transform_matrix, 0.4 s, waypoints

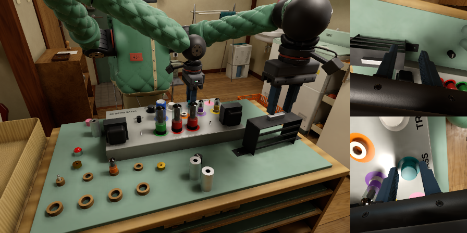R 579 125 82, 0 -1 -100, -100 0 0, 36. L 908 246 210, 0 0 -100, 0 -100 0, 36. Base. Camera 1303 -129 470, -83 22 -51, 25 97 0
right matrix: -0.002 -1.000 0.003 0.579 -1.000 0.002 -0.007 0.125 0.007 -0.003 -1.000 0.082; gripper: 0.036
left matrix: 1.000 -0.002 0.003 0.908 -0.002 -1.000 -0.002 0.246 0.003 0.002 -1.000 0.210; gripper: 0.036
base: 0.000 0.000 0.000

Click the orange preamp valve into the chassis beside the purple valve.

right matrix: 0.000 -1.000 0.002 0.608 -1.000 0.000 -0.009 0.089 0.009 -0.002 -1.000 0.156
left matrix: 1.000 -0.002 0.002 0.908 -0.002 -1.000 -0.002 0.246 0.002 0.002 -1.000 0.210
